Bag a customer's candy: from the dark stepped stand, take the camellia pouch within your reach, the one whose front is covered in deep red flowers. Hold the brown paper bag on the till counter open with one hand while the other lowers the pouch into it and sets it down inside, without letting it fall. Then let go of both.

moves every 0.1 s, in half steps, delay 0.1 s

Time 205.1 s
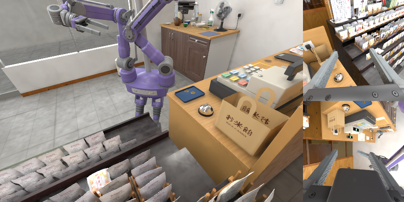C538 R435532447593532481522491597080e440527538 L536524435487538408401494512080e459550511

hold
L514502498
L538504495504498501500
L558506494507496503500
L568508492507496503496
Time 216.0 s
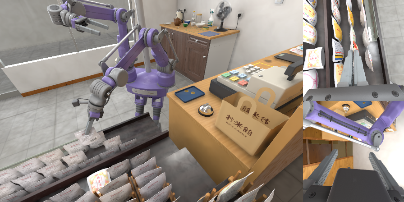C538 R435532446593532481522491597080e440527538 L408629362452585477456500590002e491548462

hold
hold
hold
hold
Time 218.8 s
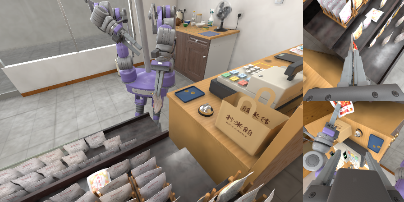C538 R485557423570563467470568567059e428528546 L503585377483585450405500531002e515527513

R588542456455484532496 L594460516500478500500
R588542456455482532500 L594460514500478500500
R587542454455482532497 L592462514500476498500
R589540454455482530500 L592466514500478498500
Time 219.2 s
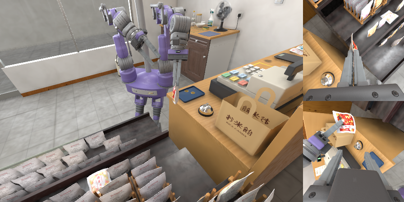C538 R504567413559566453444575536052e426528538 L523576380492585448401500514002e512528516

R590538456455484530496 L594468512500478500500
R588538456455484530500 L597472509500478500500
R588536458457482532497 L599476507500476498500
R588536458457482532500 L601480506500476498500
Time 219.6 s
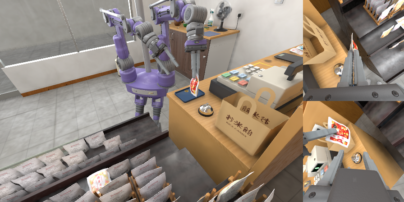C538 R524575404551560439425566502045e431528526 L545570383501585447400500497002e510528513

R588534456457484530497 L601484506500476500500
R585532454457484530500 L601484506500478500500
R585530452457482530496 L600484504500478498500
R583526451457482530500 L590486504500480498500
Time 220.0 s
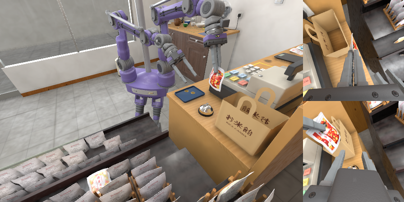C538 R543582393547549427413542473038e444531513 L567566384510585448402500480002e511528506

R580522449459484530500 L578488504500482500500
R575518452462486527500 L565490503500484500500
R565514456466488524496 L553492503500488498500
R556512463471488521500 L529494503500494498500
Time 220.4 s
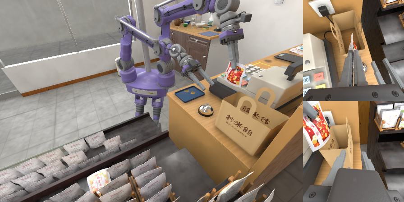C538 R560587382546536419412512455034e458539502 L582564385516585449405500469002e514528500

R544508472477490516500
R523504484487496508500
hold
R498500500500500500500
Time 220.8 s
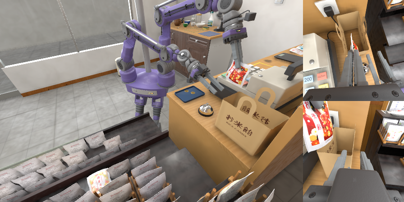C538 R566588378547531417413500450034e463543498 L583564385517585449405500468002e514528500

R498500500 L500500500
hold
hold
hold
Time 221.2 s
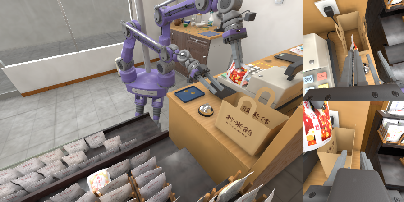C538 R566588378547531418413500450034e463543498 L584564385517585449405500468002e514528500

hold
hold
hold
hold
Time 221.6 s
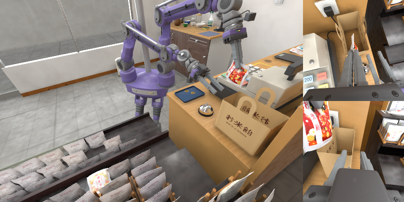C538 R566588378547531418413500450034e463543498 L583564385517585449405500468002e514528500

hold
hold
hold
hold
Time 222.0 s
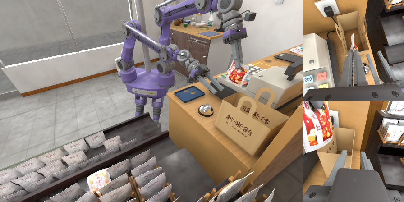C538 R566588378547531418413500450034e463543498 L583564385517585449405500468002e514528500

hold
hold
hold
hold
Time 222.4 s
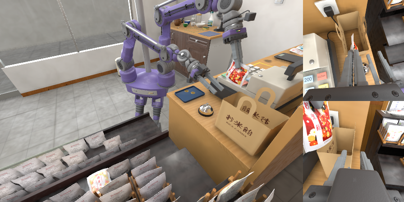C538 R566588378547531418413500450034e463543498 L583564385517585449405500468002e514528500

hold
hold
hold
hold
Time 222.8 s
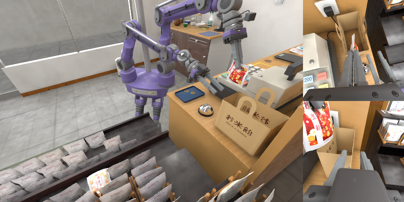C538 R566588378547531418413500450034e463543498 L583564385517585449405500468002e514528500

hold
hold
hold
hold
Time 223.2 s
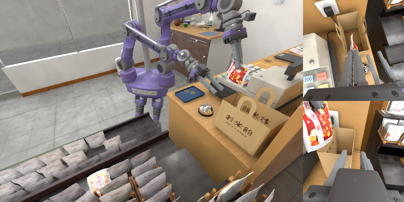C538 R566588378547531418413500450034e463543498 L583564385517585449405500468002e514528500

hold
hold
hold
hold
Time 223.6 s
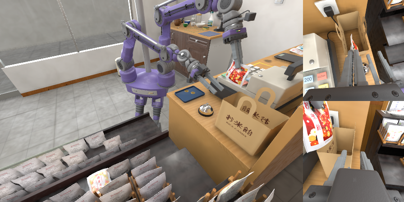C538 R566588378547531418413500450034e463543498 L583564385517585449405500468002e514528500

hold
hold
hold
hold
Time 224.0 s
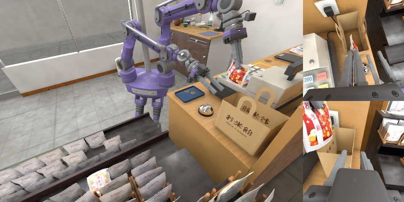C538 R566588378547531418413500450034e463543498 L583564385517585449405500468002e514528500

hold
R508508486
R517514471500500500497
R525520459
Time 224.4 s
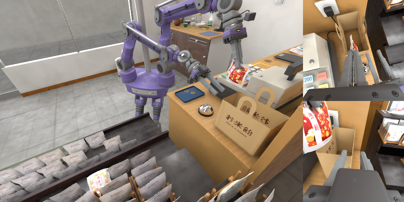C538 R568589375547531417413500450034e465545495 L583564385517585449405500468002e514528500

R528522454
R528522452
R526522455500500500497
R523520459
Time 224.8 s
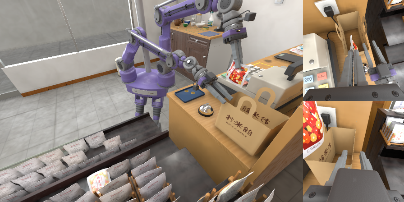C538 R574594365547531418413500450028e472554488 L583564385517585449405500468002e514528500

R520516464
R517514471
R512510477
R506506489
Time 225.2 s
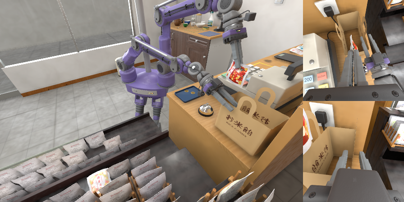C538 R578597358547531418413500450028e477562483 L584564385517585449405500468002e514528500

R502502498500500500497
R500500500500500500497
hold
hold
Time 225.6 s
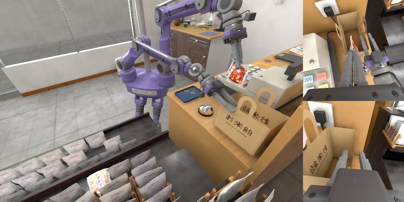C538 R578598358547531418413500450025e477563483 L583564385517585449405500468002e514528500

R500500502500500500496
hold
R500500500500500500496
hold
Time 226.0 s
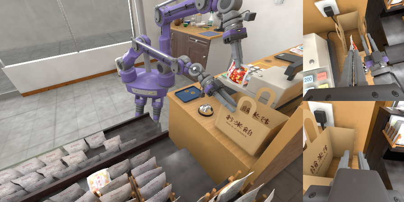C538 R578598358547531418413500450017e477563483 L583564385517585449405500468002e514528500

R500500500500500500496
hold
R500498500500500500496
hold
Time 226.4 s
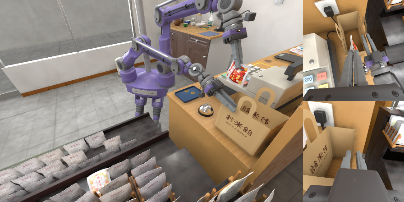C538 R578598358547531417413500450008e477563483 L583564385517585449405500468002e514528500

R500500500500500500497
hold
R500500500500500500497
hold
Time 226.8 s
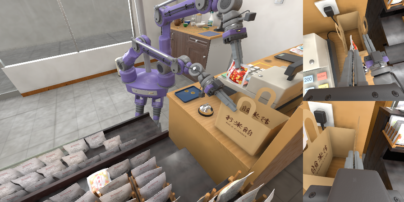C538 R578598358547531418413500450001e477563483 L583564385517585449405500468002e514528500

hold
hold
hold
hold
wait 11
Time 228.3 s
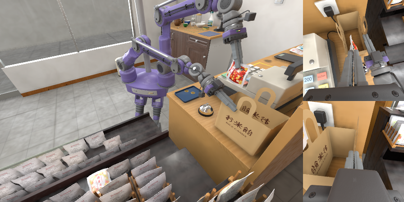C538 R578598358547531418413500450001e477563483 L583564385517585449405500468002e514528500

hold
hold
hold
hold
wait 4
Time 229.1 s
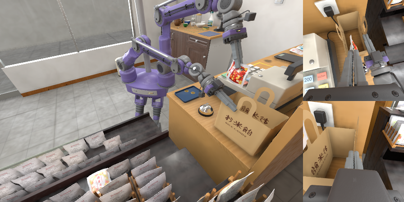C538 R578598358547531418413500450001e477563483 L583564385517585449405500468002e514528500

hold
hold
hold
hold
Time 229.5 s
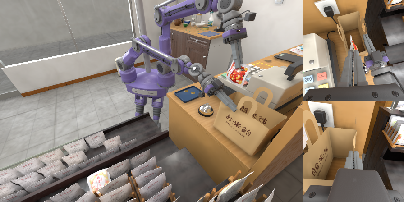C538 R578598358547531417413500450001e477563483 L583564385517585449405500468002e514528500

hold
hold
hold
hold
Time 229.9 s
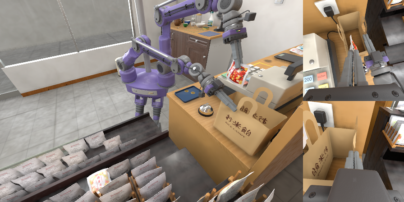C538 R578598358547531417413500450000e477563483 L583564385517585449405500468002e514528500

hold
hold
hold
hold
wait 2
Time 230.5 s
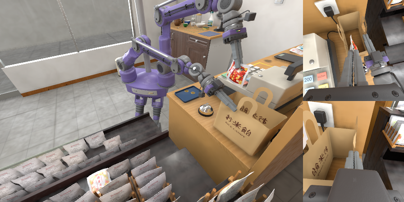C538 R578598358547531417413500450001e477563483 L583564385517585449405500468002e514528500

hold
hold
hold
hold
hold
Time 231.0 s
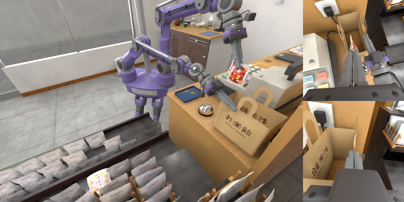C538 R578598358547531417413500450000e477563483 L583564385517585449405500468002e514528500

hold
hold
hold
hold
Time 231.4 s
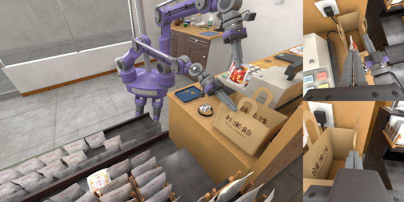C538 R578598358547531417413500450000e477563483 L583564385517585449405500468002e514528500

hold
hold
hold
hold
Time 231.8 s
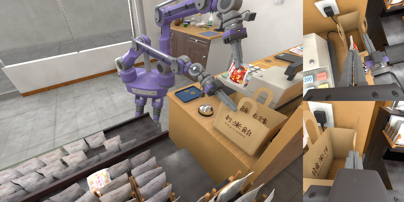C538 R578598358547531418413500450000e477563483 L583564385517585449405500468002e514528500

hold
hold
hold
hold
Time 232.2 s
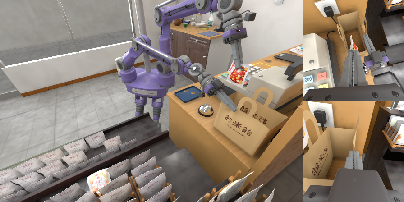C538 R578598358547531418413500450000e477563483 L583564385517585449405500468002e514528500

hold
hold
hold
hold
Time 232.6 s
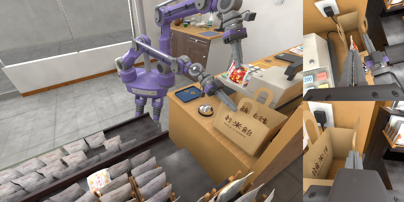C538 R578598358547531418413500450000e477563483 L583564385517585449405500468002e514528500

hold
hold
hold
hold
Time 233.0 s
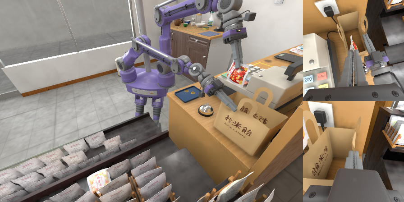C538 R578598358547531418413500450000e477563483 L583564385517585449405500468002e514528500

hold
hold
hold
hold
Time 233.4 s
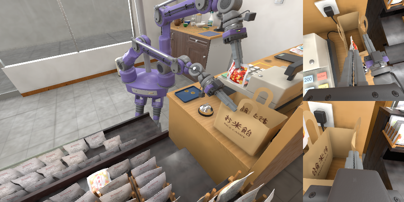C538 R578598358547531418413500450000e477563483 L583564385517585449405500468002e514528500

hold
hold
hold
hold
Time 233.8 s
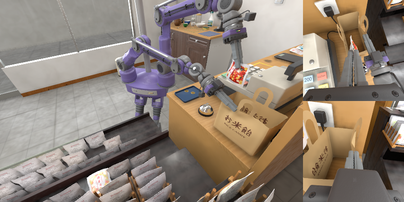C538 R578598358547531417413500450000e477563483 L583564385517585449405500468002e514528500

hold
hold
hold
hold
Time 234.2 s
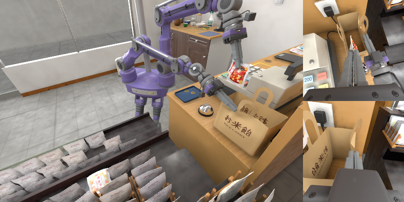C538 R578598358547531417413500450000e477563483 L583564385517585449405500468002e514528500

hold
hold
hold
hold
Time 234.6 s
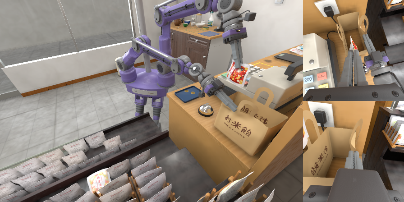C538 R578598358547531418413500450000e477563483 L583564385517585449405500468002e514528500

hold
hold
hold
hold
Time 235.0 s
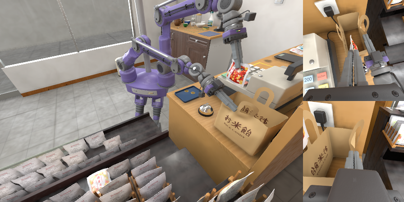C538 R578598358547531417413500450000e477563483 L583564385517585449405500468002e514528500

hold
hold
hold
hold
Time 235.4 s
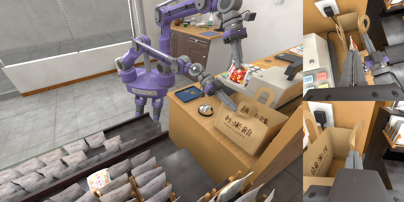C538 R578598358547531417413500450000e477563483 L583564385517585449405500468002e514528500

hold
hold
hold
hold
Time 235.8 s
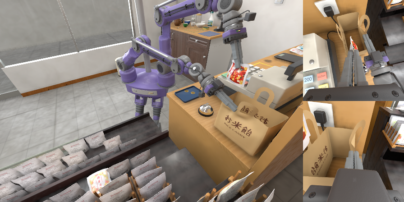C538 R578598358547531417413500450000e477563483 L583564385517585449405500468002e514528500

hold
hold
hold
hold
